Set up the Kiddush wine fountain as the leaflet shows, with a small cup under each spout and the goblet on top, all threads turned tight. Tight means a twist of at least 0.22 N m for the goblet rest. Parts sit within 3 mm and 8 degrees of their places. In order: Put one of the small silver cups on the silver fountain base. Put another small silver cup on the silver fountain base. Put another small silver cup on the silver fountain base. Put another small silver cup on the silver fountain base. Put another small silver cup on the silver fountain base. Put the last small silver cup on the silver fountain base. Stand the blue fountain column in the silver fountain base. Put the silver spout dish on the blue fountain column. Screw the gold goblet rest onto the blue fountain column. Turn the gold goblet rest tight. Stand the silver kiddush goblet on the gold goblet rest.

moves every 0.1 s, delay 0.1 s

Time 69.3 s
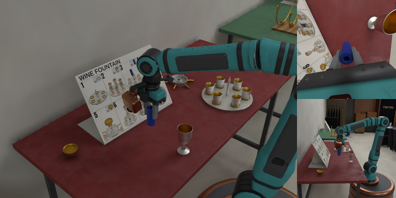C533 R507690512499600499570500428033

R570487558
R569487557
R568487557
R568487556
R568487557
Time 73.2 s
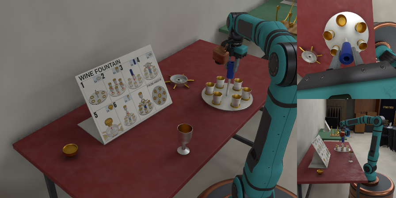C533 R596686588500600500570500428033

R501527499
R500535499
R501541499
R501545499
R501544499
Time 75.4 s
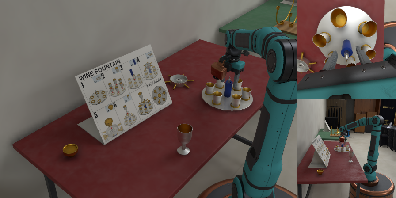C533 R596699588500600500570500428058

R475458515500498500500
R458478527500494500500
R444495536500490500540
R435507542500487500540
R430513545500485501540
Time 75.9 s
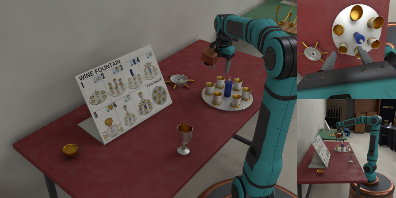C533 R579690599501600500576499435088

R428516545500485501522
R427517545500484501500
R428519544500484501500
R432521542501485501500
R444530535501488501500
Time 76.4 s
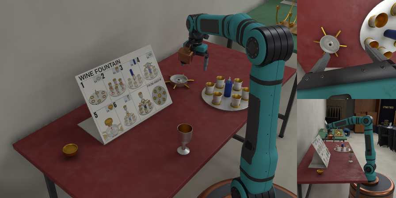C533 R551697617501600499588499452110

R458538526501492501500
R475540516
R487535508
R495523502
R499511500
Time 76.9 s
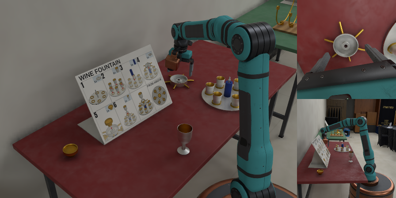C533 R539711625500600500591500459110

hold
hold
hold
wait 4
R501512499500499500500
R501525499
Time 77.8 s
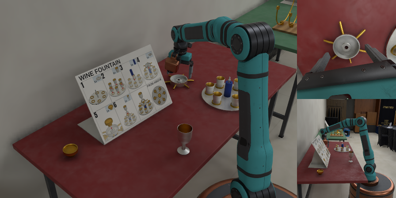C533 R539713625500600500591500459110

R500528499
R500522499
hold
R501504499
hold
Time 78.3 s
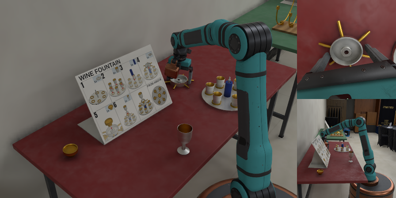C533 R539722625500600500591500459110

hold
R500499499500500500469
hold
hold
hold
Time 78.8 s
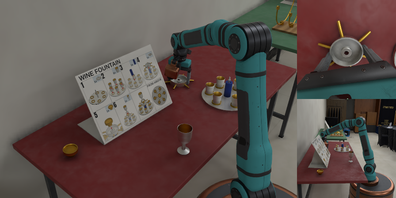C533 R539722625500600500591500459092

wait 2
R501485499
R502469499
R504448497500503500500
R509435494500505500500
R517440488500507500500
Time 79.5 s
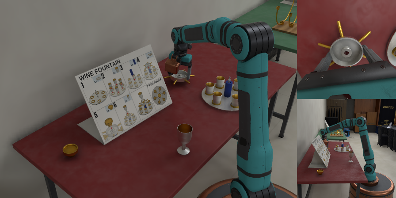C533 R540709624500600500590500457092

R526451482500508500500
R541464473500510500500
R553472465500511500500
R564475458500512500500
R569476454500513500500
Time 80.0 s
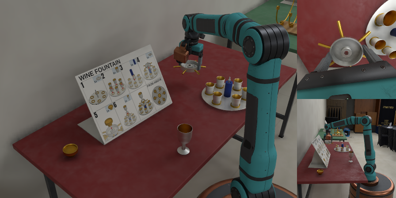C533 R556694614499600500584500445092

R572476452500514499500
R573477452500514499500
R571477453500513499500
R567480456500511499500
R555488463500508499500
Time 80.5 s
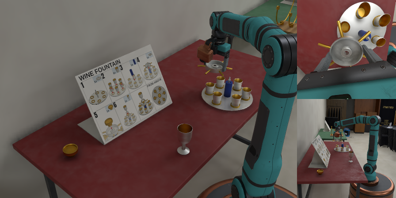C533 R582686597499600500574501432092

R543498471
R527510481
R515518489
R507516495
hold
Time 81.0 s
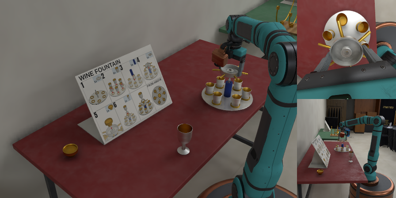C533 R596689588500600500570500428092

hold
hold
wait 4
R501504499
R501509499
R501514499
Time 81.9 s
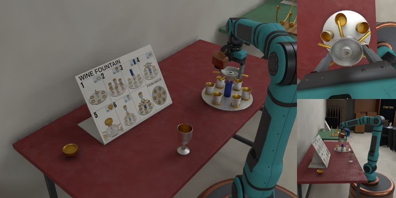C533 R596691588500600500570500428092

R501515499
R501515499
R501515499
R500513499
R500511499
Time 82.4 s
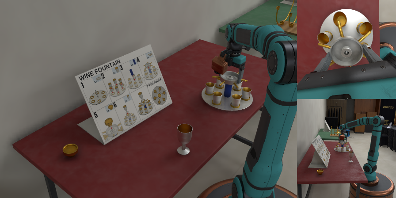C533 R596698588500600500570500428092

R501507499
R501503499
hold
hold
R501500499500501500518
hold
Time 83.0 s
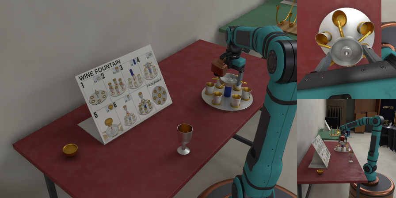C533 R596700588500600500570500428093

hold
hold
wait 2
R500484499
R499468498
R492450494500499500500
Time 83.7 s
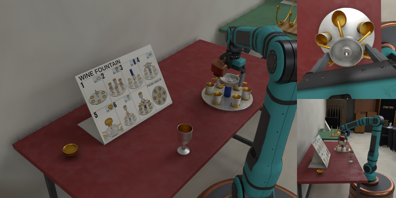C533 R596698588500600500569500428110

R481442488500498500500
R464444478500497500500
R448452469500495500468
R435466461500493500500
R428478456500491501500
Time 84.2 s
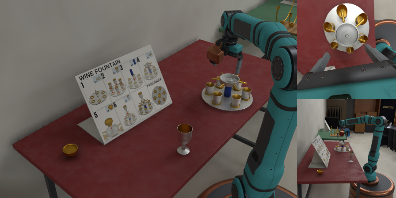C533 R584678581501600500572500431097

R424489454500490501500
R422495452500489501500
R421499452499488501500
R421499452499488501500
R421500452499488501500
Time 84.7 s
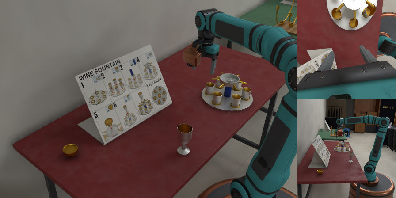C533 R553674563501600500581499442078

R421500452500488501500
R421500453500488501500
R421500453499488502500
R421500453499488502500
R420500452499488501500
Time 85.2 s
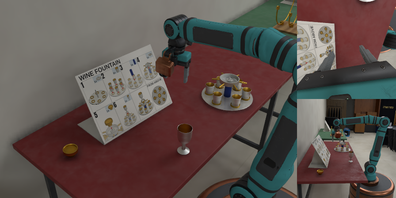C533 R521674545501600501590499456078

R420500452499488501500
R420500452499488501500
R421500452499488501500
R421500452499487501500
R420500452499487501500
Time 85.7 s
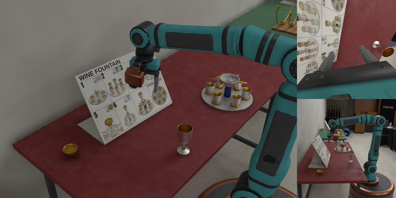C533 R490674526501600500596499471078

R420500453499488501500
R420500453499488501500
R420501453500488501500
R420501452500488501500
R421502453500488501500
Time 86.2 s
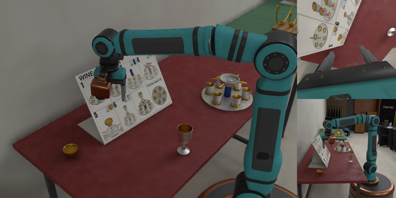C533 R461674510501600500599499486078

R424510455499488501500
R429522458499489501500
R440542464499491501500
R452559471499492501500
R467571480499494501500
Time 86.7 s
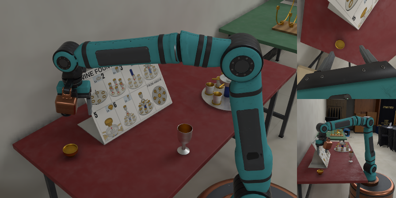C533 R431680492501600500600499501078

R479574488
R490564494500498501500
R496549497
R499529499
hold
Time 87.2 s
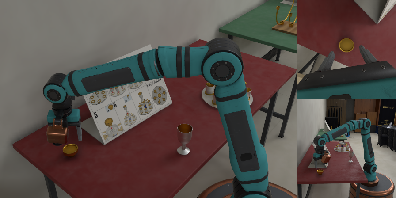C533 R422707487500600500600500507078

R501505500
hold
hold
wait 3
R501499502
hold
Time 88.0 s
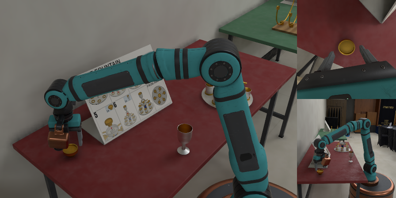C533 R422710487500600500600500507078

hold
hold
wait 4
R501514500
R501528499
R501532499
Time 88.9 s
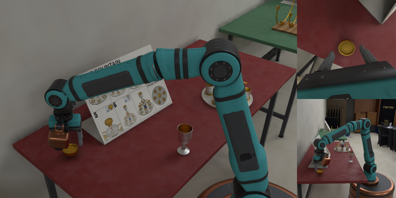C533 R422712487500600500600500507078

R501525499
R502513500
hold
hold
hold
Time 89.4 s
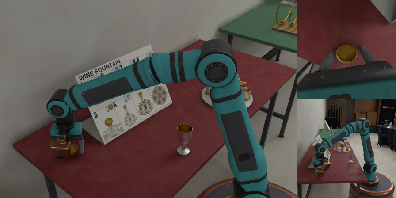C533 R422720487500600500600500507078

R500499500500500500466
hold
hold
R501499500
hold
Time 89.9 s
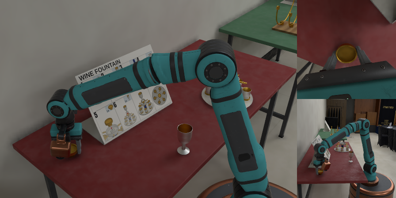C533 R422720487500600500600500507057

hold
R501484500
R502467501
R503444502
R506427503500501500500
R512416507
R519416511500502500500
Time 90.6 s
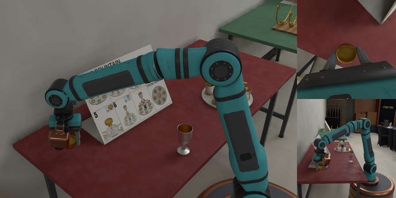C533 R423703487500600500600500507057

R530428517500503500500
R540446523500503500500
R553467530500503500500
R564483537500504500500
R573493542500504499500
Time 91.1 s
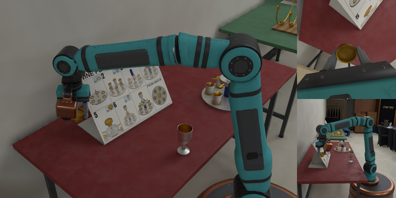C533 R435680494500600500600500503057

R578497545500504499500
R580499546500504499500
R581499546501504500500
R582499546501504500500
R582499546501504499500
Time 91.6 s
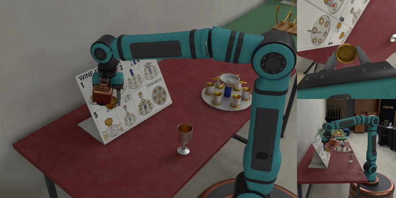C533 R468679514499600499600501497057

R581499546501504499500
R581499546501504499500
R581499546501504499500
R581499546501504499500
R581499546501505499500
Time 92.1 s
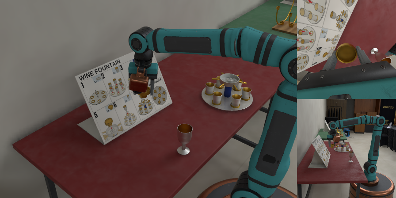C533 R497679531499600499600501493057

R581499546501505499500
R581499546501504499500
R582499546501504499500
R582499547501504499500
R582499547501504499500
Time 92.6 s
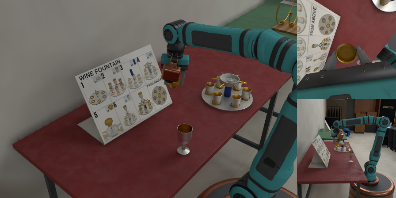C533 R532679551499600499599501486057

R581499547501504499500
R581499546500504499500
R582499547500504499500
R582499547501504499500
R582499547501504498500
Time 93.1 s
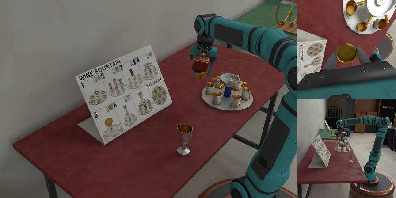C533 R564679570499600499598501481057

R580500545
R571508540
R558515533501501499500
R539523522
R523526512
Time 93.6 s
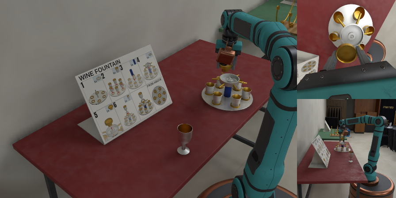C533 R590681585499600499598501478057

R511520505
hold
R502503500
hold
hold
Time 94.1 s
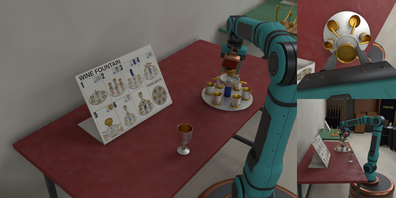C533 R596688588500600500597500478057

hold
hold
hold
R500499498
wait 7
R501502498
R502505498
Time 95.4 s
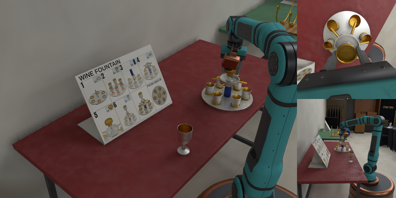C533 R596689588500600500598500478057

R502508498
R501509499
R501509499
R500508499
hold
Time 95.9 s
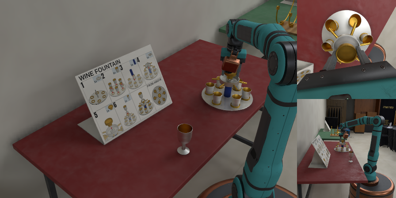C533 R596692588500600500598500478057

R501502499
R501500499
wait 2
R501500499500523500500
R501500499500545500500
R501500499500563500500
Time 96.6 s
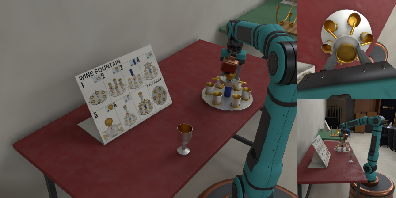C533 R596693588500600500591500460057

R501500499500569500500
R501500499500571500500
R501500499500572500500
R501500499500573500500
R501500499500573500500
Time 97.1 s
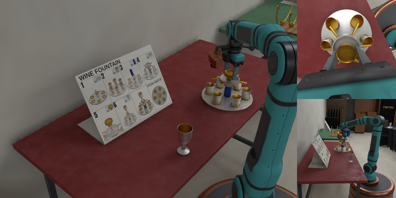C533 R596693588500600500518500402057

R501500499500573500500
R501500499500572500500
R501500499500572500500
R501500499500572500500
R501500499500573500500
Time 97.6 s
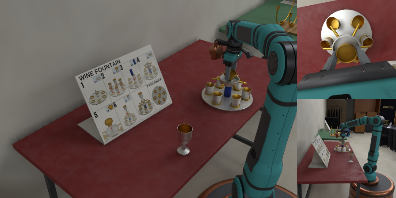C533 R596693588500600500426500432057

R501500499500573500500
R501500499500572500500
R501500499500572500500
R501500499500572500500
R501500499500572500500
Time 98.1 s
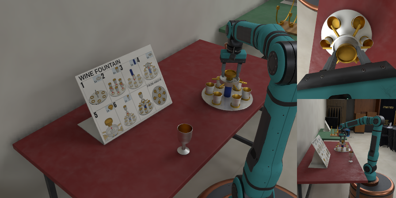C533 R596693588500600500404500526057

R501500499500572500500
R501500499500572500500
R501500499500572500500
R501500499500572500500
R501500499500572500500
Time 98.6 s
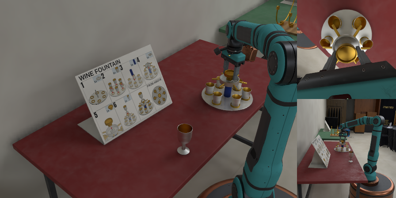C533 R596693588500600500470500596057

R501500499500572500500
R501500499500573500500
R501500499500573500500
R501500499500572500500
R501500499500572500500
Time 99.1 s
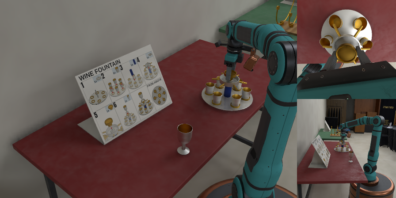C533 R596694588500600500565500576057

R501500499500562500500
R501500499500541500500
hold
hold
hold
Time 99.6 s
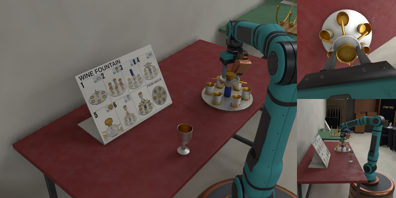C533 R596694588500600500595500530057

hold
R501501499500500500512
hold
hold
hold
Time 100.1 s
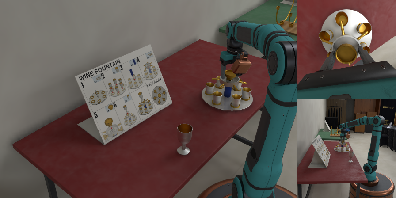C533 R596694588500600500596500529069

R500498499500498500500
R500498499500480500500
R500498499500458500500
R501499499500440500500
R501499499500432500500
R501499499500429500500
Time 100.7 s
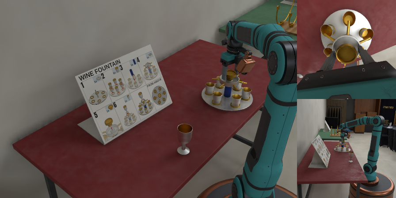C533 R596694588500600500573500568069

R500499499501429500500
R500499499501428500500
R500499499500428500500
R501498499500428500500
R501498499500428500500
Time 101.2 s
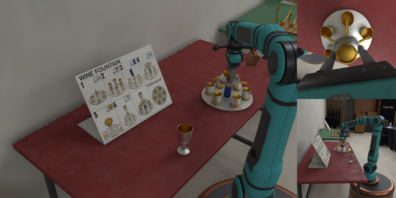C533 R596694588500600500482500598069

R501498499500428500500
R501499499500428500500
R501499499500428501500
R501499499500428501500
R501499498500428501500
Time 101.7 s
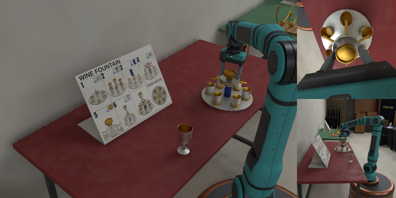C533 R596694588500600499407501537069

R500499498501428500500
R500498499501429500500
R500498499500429500500
R501498499500428501500
R501499499500428501500
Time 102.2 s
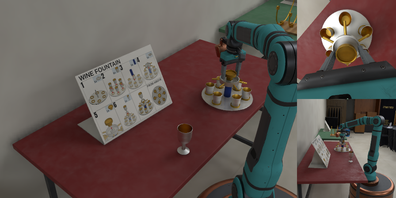C533 R596694588501600500419500442069

R501499499500428501500
R501499499500428500500
R501499499500428500500
R500499499500428500500
R500498499500428500500
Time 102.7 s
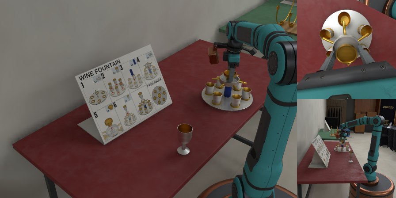C533 R596694588500600500496500400069

R500498499500428500500
R501498499500428500500
R501499499500428500500
R501499499500437500500
R501499499500457500500
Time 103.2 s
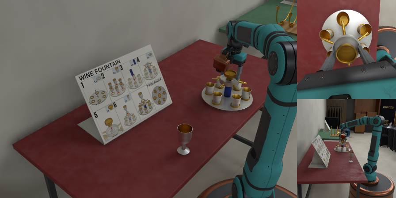C533 R596694588500600500583500444069

R500499499500478500482
hold
hold
R501499499
hold
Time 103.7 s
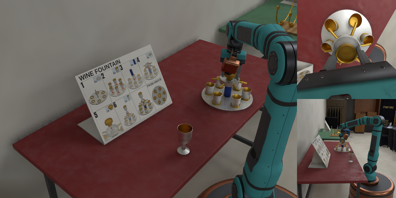C533 R596694588500600500598500478057

R501499499500500500493
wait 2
R501499499500522500500
R501499499500545500500
R501499499500563500500
R501499499500569500500
R501499499500571500500
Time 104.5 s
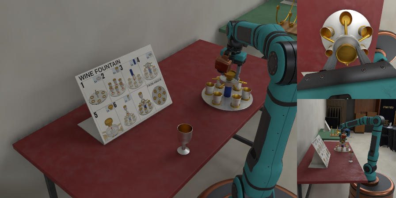C533 R596694588500600500570500429057

R501499499500571500500
R501499499500572500500
R501499499500572500500
R501499499500572500500
R501499499500572500500
